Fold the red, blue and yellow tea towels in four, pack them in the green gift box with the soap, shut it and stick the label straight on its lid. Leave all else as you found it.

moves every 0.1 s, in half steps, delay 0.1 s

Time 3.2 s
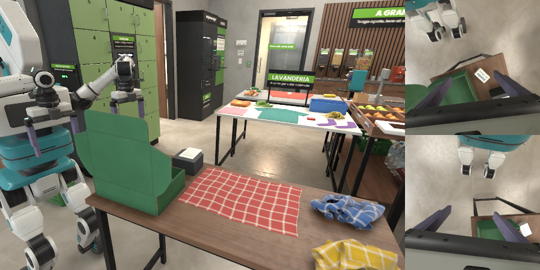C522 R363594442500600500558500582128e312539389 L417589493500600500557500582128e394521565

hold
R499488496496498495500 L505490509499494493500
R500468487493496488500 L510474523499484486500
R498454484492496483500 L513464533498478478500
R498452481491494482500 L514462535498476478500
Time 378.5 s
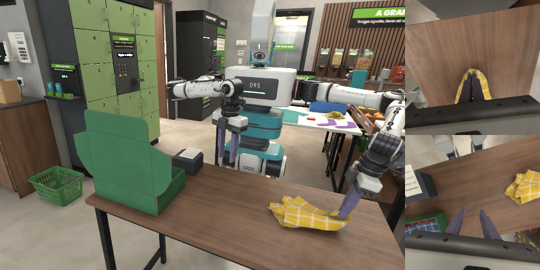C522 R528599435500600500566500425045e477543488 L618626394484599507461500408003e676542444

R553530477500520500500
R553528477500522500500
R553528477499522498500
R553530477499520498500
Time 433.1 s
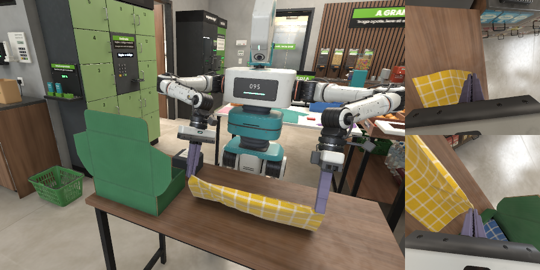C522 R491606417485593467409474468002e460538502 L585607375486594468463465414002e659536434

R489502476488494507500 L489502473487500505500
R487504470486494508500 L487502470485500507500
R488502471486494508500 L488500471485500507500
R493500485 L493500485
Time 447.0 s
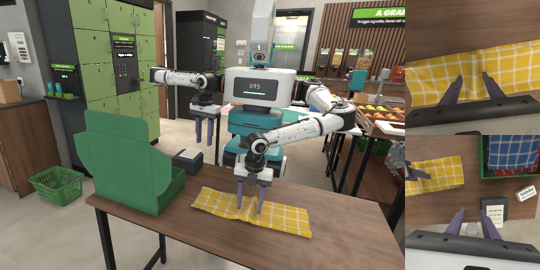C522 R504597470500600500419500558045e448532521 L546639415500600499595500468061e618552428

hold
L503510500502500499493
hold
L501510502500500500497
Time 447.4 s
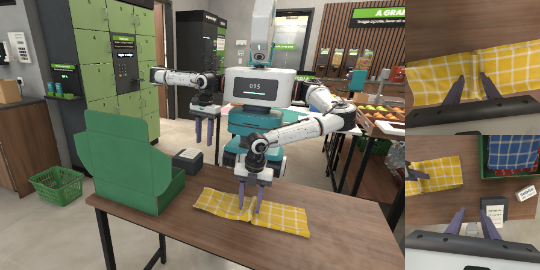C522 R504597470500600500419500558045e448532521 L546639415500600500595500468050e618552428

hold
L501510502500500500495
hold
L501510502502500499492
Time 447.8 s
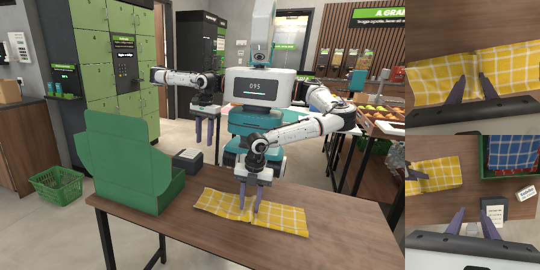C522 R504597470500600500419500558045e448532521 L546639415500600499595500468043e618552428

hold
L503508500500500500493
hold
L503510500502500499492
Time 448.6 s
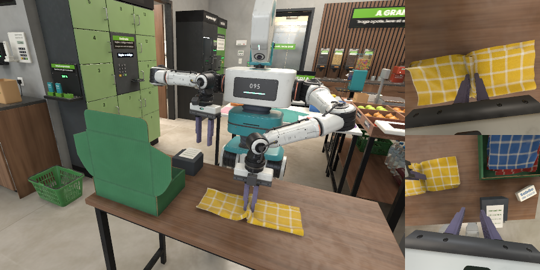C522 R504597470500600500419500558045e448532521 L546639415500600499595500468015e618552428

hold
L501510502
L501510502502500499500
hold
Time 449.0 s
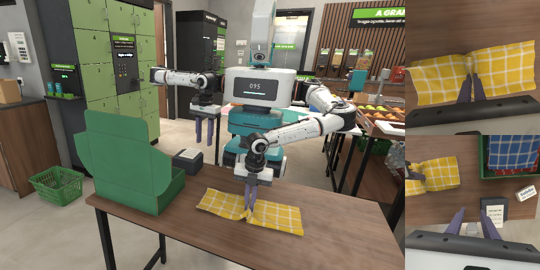C522 R504597470500600500419500558045e448532521 L546639415500600499595500468008e618552428

hold
L501512502
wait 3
L501510502
hold
L501512502
hold
hold
L501510502
hold
L501512502
hold
hold
L501510502
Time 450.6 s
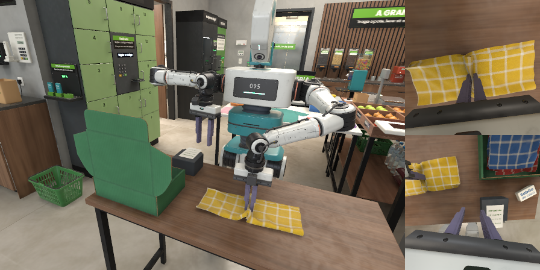C522 R504597470500600500419500558045e448532521 L546639415500600499595500468007e618552428

hold
L501512502
hold
hold
L501510502
hold
L501512502
hold
hold
hold
L501510502
hold
hold
L501512502
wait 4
L501510502
hold
hold
L501512502
hold
hold
hold
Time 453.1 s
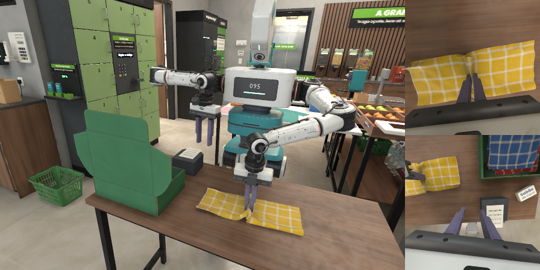C522 R504597471500600500419500558045e448532521 L546639415500600499595500468007e618552428

L501510502
hold
hold
L501512502
hold
hold
hold
L501510502
hold
hold
L501512502
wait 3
L500494500
L501488502
L501480502500500500495
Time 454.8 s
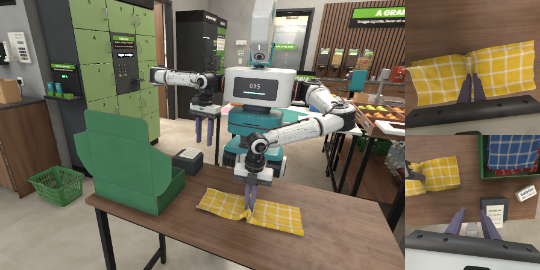C522 R504597470500600500419500558045e448532521 L547639415500600500595500468006e618552428

L501474502
L499472498
L499474498
L500474500
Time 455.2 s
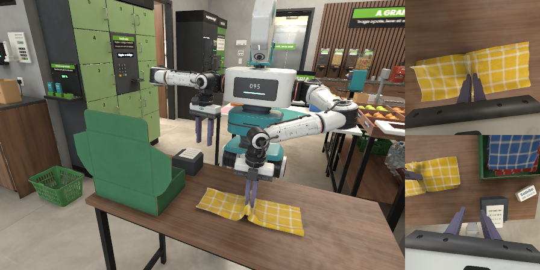C522 R504597470500600500419500558045e448532521 L547634415500600500595500468006e619549427

L500474500
L500474500
L500474500
L500474500500498500500
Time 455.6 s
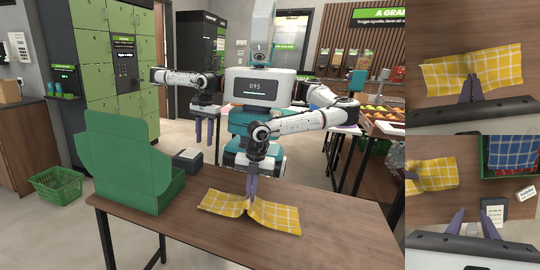C522 R504597470500600500419500558045e448532521 L546627415500600500595500468003e620546427

L502476499
L500486500
hold
hold
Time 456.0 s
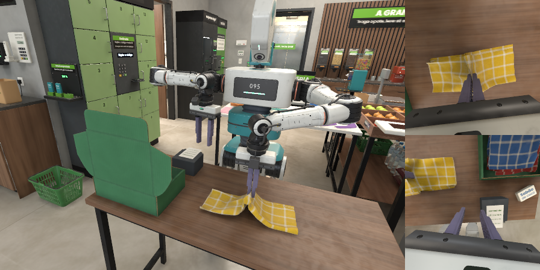C522 R504597470500600500419500558045e448532521 L547623415500600500595500468003e620545427

L500500500
hold
L500498500
L500484500
L499470498e501478502
L499462498500502500500
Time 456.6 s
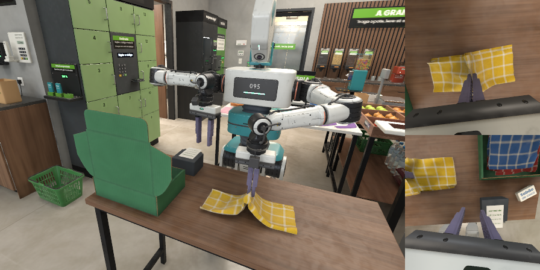C522 R504597470500600500419500558045e448532521 L547622415500600500595500468003e620544427

L497462500
L497464500
L499464498
R500500500 L499462498498502501500
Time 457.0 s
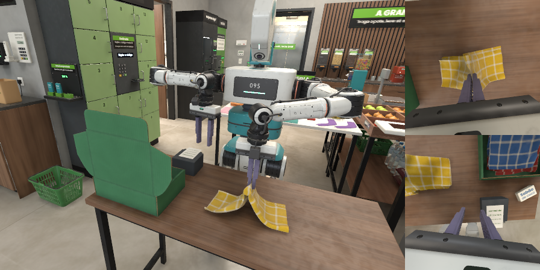C522 R504597470500600500419500558045e448532521 L546612415500600500595500468003e620538427

L499462498
L497464500
L497462500
L496458498497506500500
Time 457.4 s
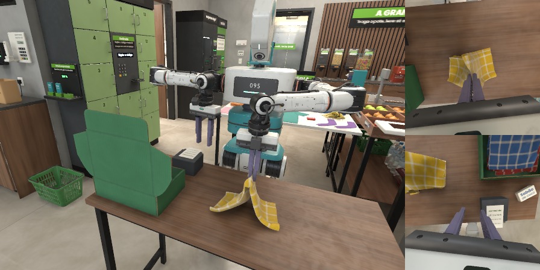C522 R504597470500600500419500558045e448532521 L546605415499600499594500467003e620536427

L495454497497510500500
L493452498497510500500e494474505
L493452498498510501500e497474505
L493452498498510501500e497476505
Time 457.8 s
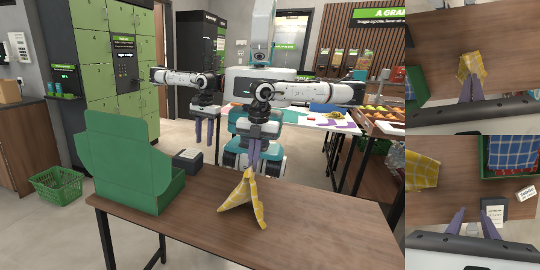C522 R504597470500600500419500558045e448532521 L544594414499600497592500461003e619529428

L492454496496512501500e494478505
L492468493497518500500e491484505
L494484492497524500500
L493492491497526500500
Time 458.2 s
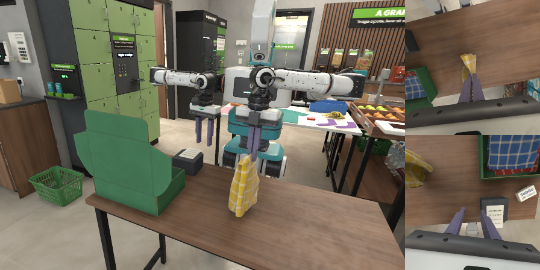C522 R504597470500600500419500558045e448532521 L543585413498600495587500450003e618526429

L493490491497528500500
L493490491496528498500
L493490491496526498500
L493490491497526500500
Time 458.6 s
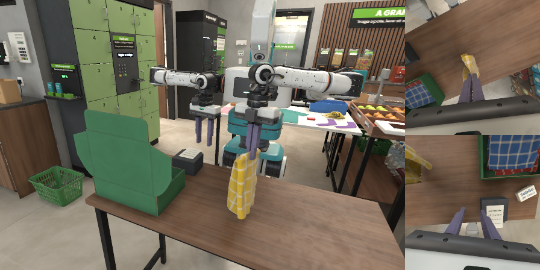C522 R504597470500600500419500558045e448532521 L541584411497600494576498435003e616526429

L493492491497528500500
L493492491499528498500
L491490492498526497500
L491490492496526498500
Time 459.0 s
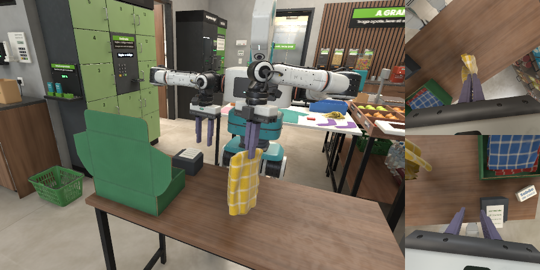C522 R504597470500600500419500558045e448532521 L540582409497600493561496421003e614525430

L494490492497528500500
L494490489497528500500
L493492491497526500500e492490503
L493496491496526498500
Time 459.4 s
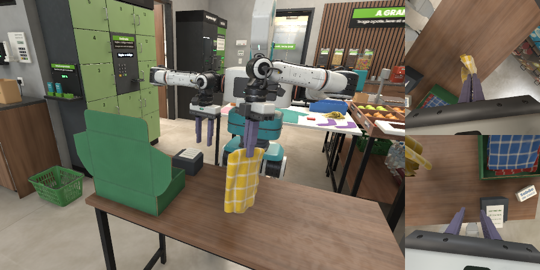C522 R504597470500600500419500558045e448532521 L538579407496600491540493409003e612524430

L493498488496528498500
L493502488496530498500
L493502488496530498500
L492502486496528498500
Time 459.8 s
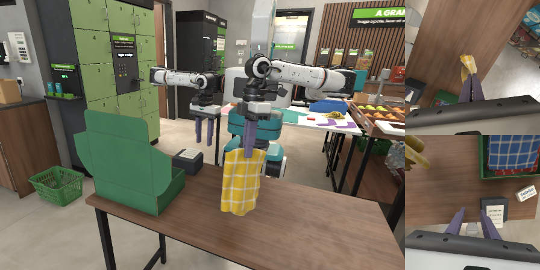C522 R504597470500600500419500558045e448532521 L536579404495599489519490402003e611525430

L492502486495528497500
L493500488495528497500
L493500488496528498500
L493502488496528498500
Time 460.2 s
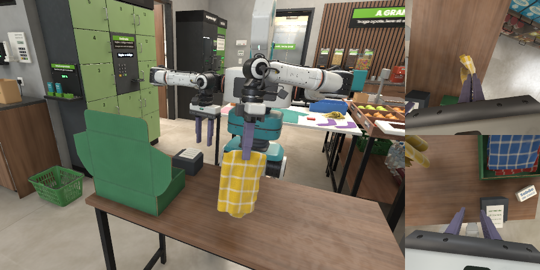C522 R504597470500600500419500558045e448532521 L535579401495599487498487401003e609525431

L493502488496528498500
L493502488496530498500
L493502488496530495500
L493502488496528495500
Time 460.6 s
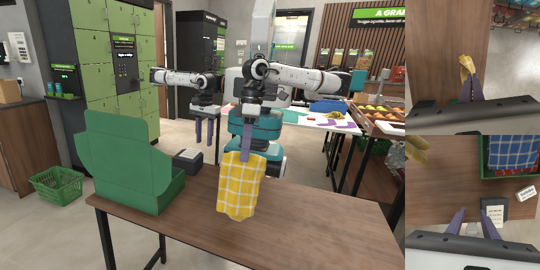C522 R504597470500600500419500558045e448532521 L533580399494599486478485404003e608526431

L491502489496526498500e497494502
L495500494497516500500
hold
hold
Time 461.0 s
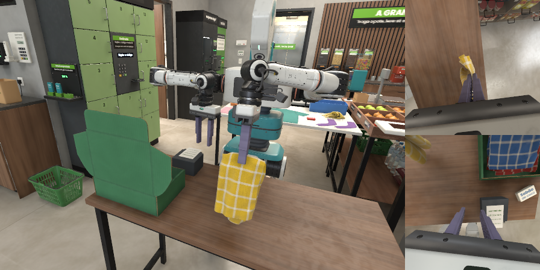C522 R504597470500600500419500558045e448532521 L532580397493599484461483410003e607525431

hold
hold
hold
hold
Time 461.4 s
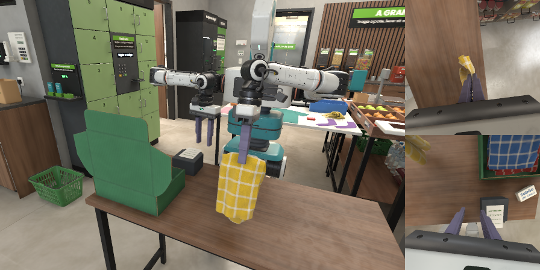C522 R504597470500600500419500558045e448532521 L532580397493599484461483410003e607525431

hold
hold
hold
hold
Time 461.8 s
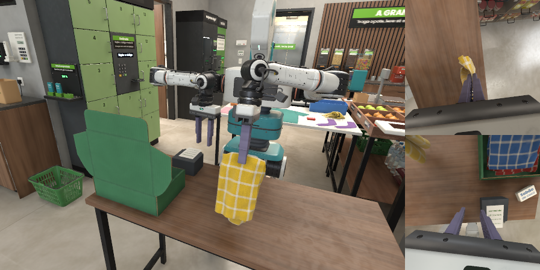C522 R504597470500600500419500558045e448532521 L532580397493599484461483409003e607525431

hold
hold
hold
hold
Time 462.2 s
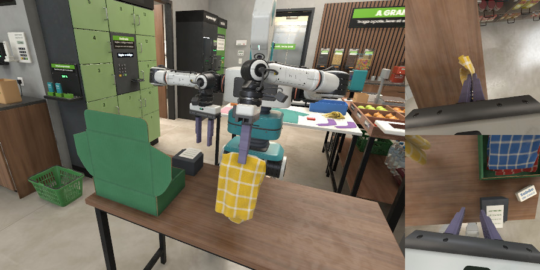C522 R504597470500600500419500558045e448532521 L532580397493599484461483409003e607525431

L500500500500502500500
hold
hold
hold
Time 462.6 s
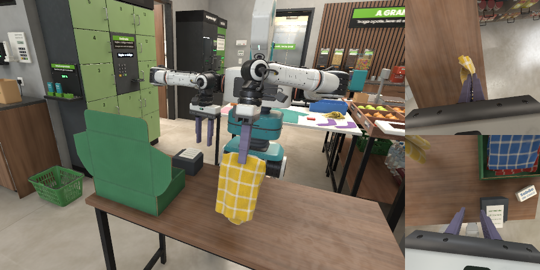C522 R504597470500600500419500558045e448532521 L532580397493599484460483410003e607525431

hold
hold
hold
hold
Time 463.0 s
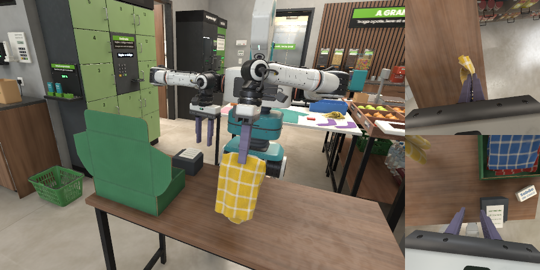C522 R504597470500600500419500558045e448532521 L532580397493599484460483410003e607525431

hold
hold
hold
hold
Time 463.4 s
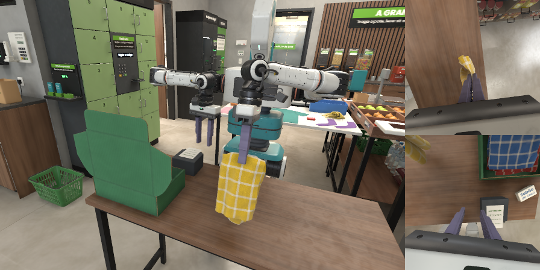C522 R504597470500600500419500558045e448532521 L532580397493599484460483410003e607525431

hold
hold
hold
hold
L498508494498500501500
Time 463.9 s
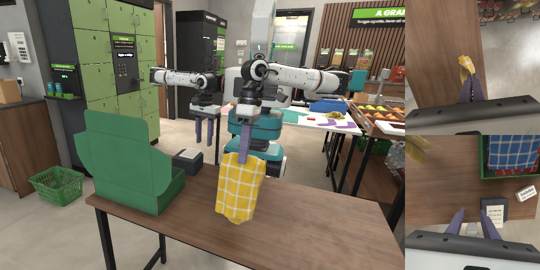C522 R504597470500600500419500558045e448532521 L532580397493599484460483410003e607525431

L493516488497500502500
L493522485496500501500
L495520487494500502500
L493518488
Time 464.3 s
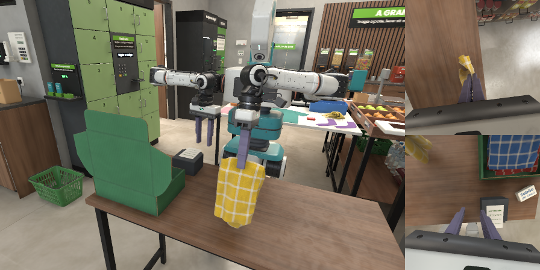C522 R504597470500600500419500558045e448532521 L531584394492598481461480410003e607527431

L494518489497500502500
L499520498494500502500
L505520509494500502500
L507518515497502502500
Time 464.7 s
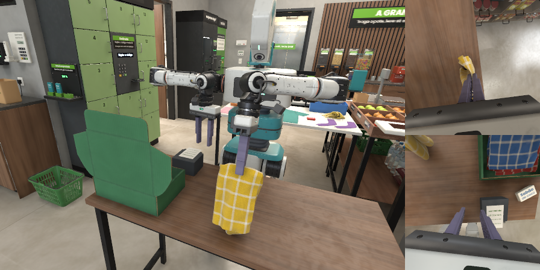C522 R504597470500600500419500558045e448532521 L530588394490597478461476411003e609530430

L507518515497502502500
L508518517496500501500
L508518517496500501500
L507518515
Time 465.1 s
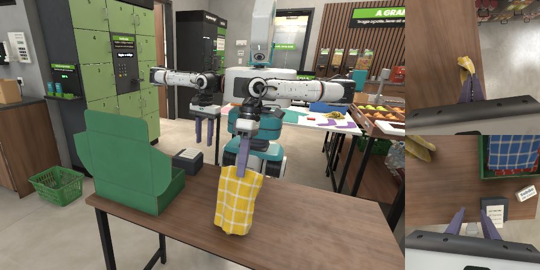C522 R504597470500600500419500558045e448532521 L532592397489596475461473412003e612531429

L508520517497500502500
L509522521494500502500
L511524527494500502500
L513524530494500502500
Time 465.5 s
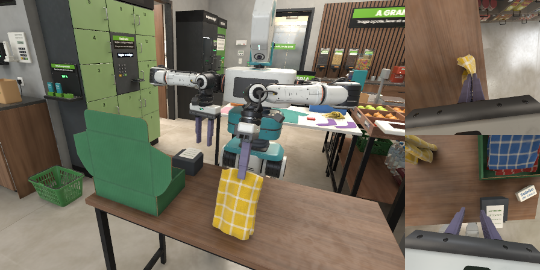C522 R504597470500600500419500558045e448532521 L533597401487595472462469413003e616533428

L515526529494500502500e523504497
L513526530495500504500e519502498
L512524529494500502500
L511524530494500502500
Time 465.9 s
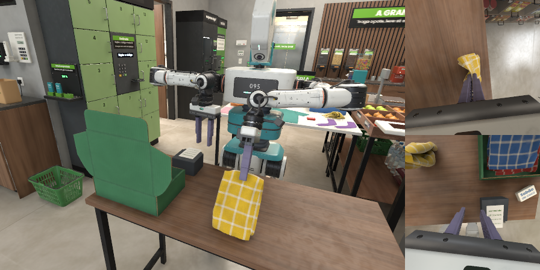C522 R504597470500600500419500558045e448532521 L537603408485593466463463415003e622534427

L513526530494500502500
L513526530492500503500
L512524529492500503500
L512524529494500502500
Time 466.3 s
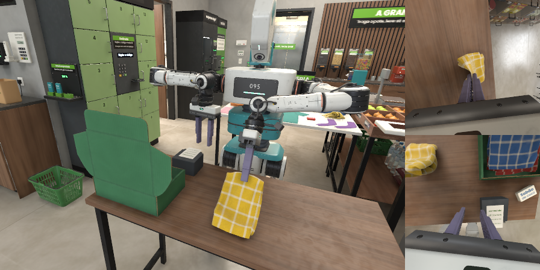C522 R504597470500600500419500558045e448532521 L540608415483591461464458417003e624537427

L513526530494500502500
L513526530494500502500
L513524530492500503500
L512524529492500503500
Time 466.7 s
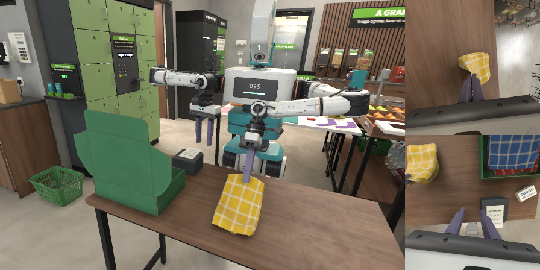C522 R504597470500600500419500558045e448532521 L542613421482589457465454419003e625539427

L512524529494500502500
L512524529494500502500
L511522527494500502500e493510498
L513520526494500502500e491510502
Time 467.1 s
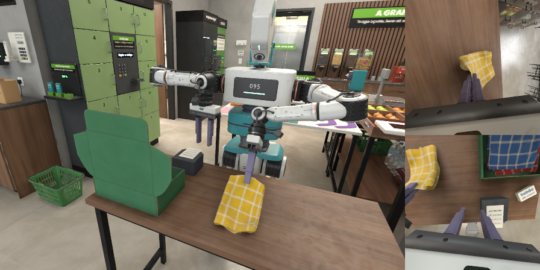C522 R504597470500600500419500558045e448532521 L545619427480586453466449421003e624543427

L513520526494500502500e493516501
L511522527494502502500e494518499
L511522527494500502500e490520500
L511520527494500502500e488522501
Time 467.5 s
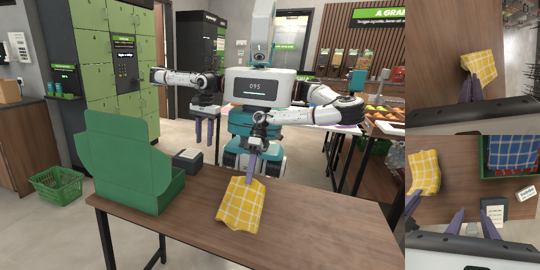C522 R504597470500600500419500558045e448532521 L548624434478583449467444424003e622547427

L513520526494500502500e487520503
L513522526494500502500e484518502
L511522527494500502500
L510520525494500502500
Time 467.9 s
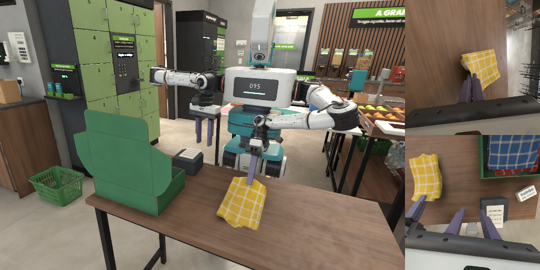C522 R504597470500600500419500558045e448532521 L551629440476580445468440427003e618552427

L511520527495500504500
L513520526494500502500
L511518524494500502500
L505512516
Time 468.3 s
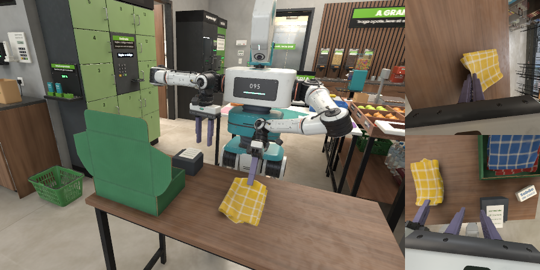C522 R504597470500600500419500558045e448532521 L553633445475577442469437429003e616556428

L502504506498500501500
hold
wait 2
L500498500500500500510
L500498500500500500521
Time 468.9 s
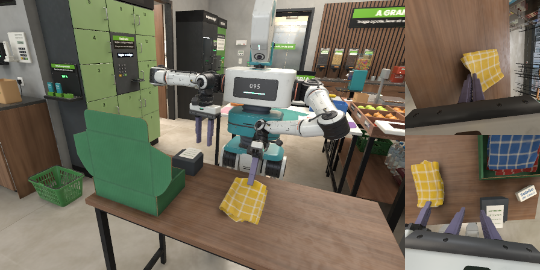C522 R504597470500600500419500558045e448532521 L553634446474577441469436430003e614559429

L501496502
L501496502500500500511
L500498503
L501498504502500499500
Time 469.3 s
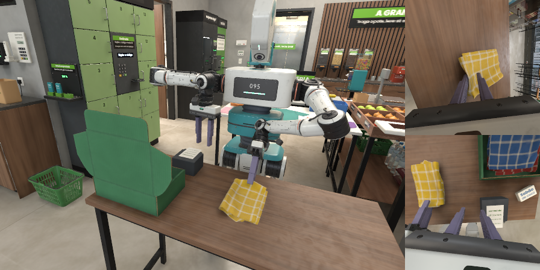C522 R504597470500600500419500558045e448532521 L554633446474577441469436430026e614558429

L502500506
L504498505503500498500
L508494517515500493500
L511490527524500489503
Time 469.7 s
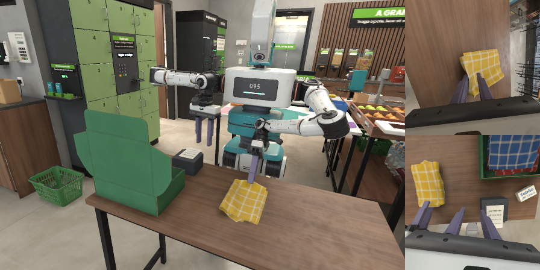C522 R504597470500600500419500558045e448532521 L554632448476579444468439428026e615557429

L515488532529498488500
L515488532529500488500
L515486532529500488500
L515484529529498488509
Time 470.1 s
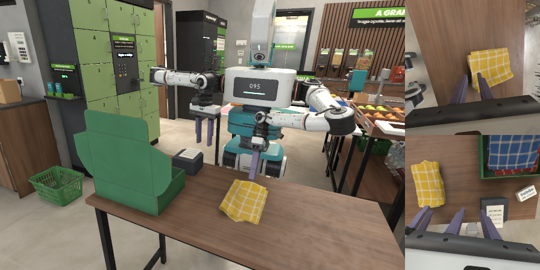C522 R504597470500600500419500558045e448532521 L557630455484591462464459417029e620554428

R504500499500510500500 L520474510525494490500
R509500495500520500500 L527466489522488493511
R511500494500524500500 L532462480521486494500e557466498
R511500494500524500500 L534462478521484494511
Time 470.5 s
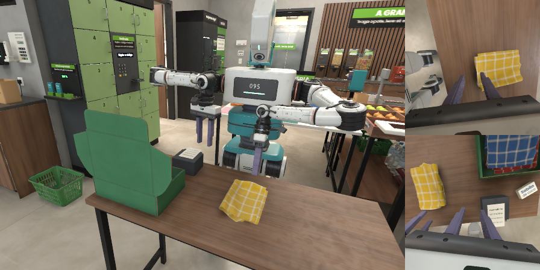C522 R505597470500600500423500564045e448532520 L561624456491597477466476409049e627550427

R510500497500524500500 L531460478521484494500
R512500496500524500500 L532460475519484495504
R519502492500528500500 L533466461512480496500
R529506488500532500500 L535474447504474499505
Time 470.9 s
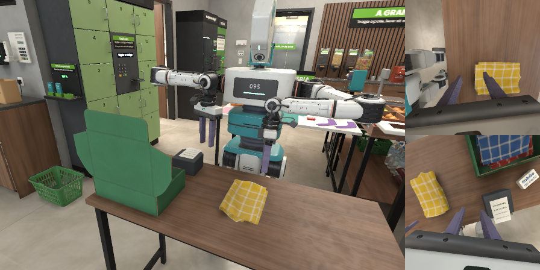C522 R508597469500600500439500579045e450531516 L569614450497600493478493403064e643543428

R531508488500532500500 L534476443501470502500
R533506490500532500500e519490472 L534476443501470502504
R531506488500534500500 L533474441500472500500
R531506488500534500500 L534474440500472500504
